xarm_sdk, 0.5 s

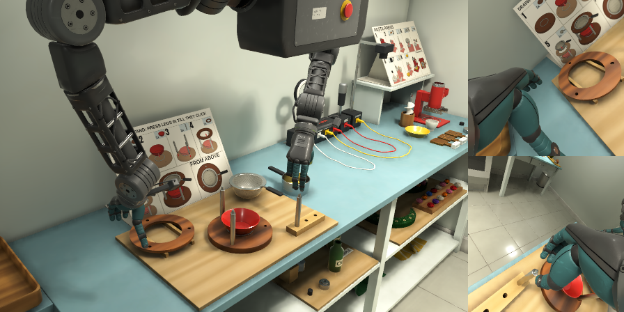R -28 -28 955, 0 1 -100, -42 91 1, 32, tips 15 24 125, 24 70 126, 7 71 126, -10 41 66. L 123 434 920, 0 0 -100, -98 18 0, 96, tips 15 26 115, 21 -120 115, 4 -120 117, -13 -121 113. Base. Camera -708 892 1538, 66 -63 -41, -69 -73 2
right.set_servo_cartesian([-28.2, -27.6, 954.7, 179.3, 0.2, -155.1])
right.set_gripper_position(284)
right.move_thumb(14.9, 23.5, 124.7)
right.move_index(23.6, 70.3, 125.7)
right.move_middle(6.7, 70.9, 125.8)
right.move_ring(-9.9, 40.8, 65.9)
left.set_servo_cartesian([122.7, 434.4, 920.4, -179.9, -0.1, -100.4])
left.set_gripper_position(850)
left.move_thumb(14.9, 26.5, 114.8)
left.move_index(21.3, -120.1, 115.1)
left.move_middle(3.9, -120.3, 116.8)
left.move_ring(-12.7, -120.7, 112.8)
base.move(0.0, 0.0, 0.0)

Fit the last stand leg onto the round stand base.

right.set_servo_cartesian([-32.3, -24.3, 914.4, 179.4, 0.2, -155.2])
right.set_gripper_position(286)
right.move_thumb(14.8, 23.6, 124.7)
right.move_index(23.6, 71.0, 125.7)
right.move_middle(6.7, 71.7, 126.1)
right.move_ring(-9.9, 40.8, 66.0)
left.set_servo_cartesian([122.7, 434.3, 920.3, -179.9, -0.1, -100.4])
left.move_thumb(14.5, 27.0, 114.3)
left.move_index(21.4, -120.1, 114.8)
left.move_middle(4.0, -119.9, 117.3)
left.move_ring(-12.7, -120.0, 113.1)
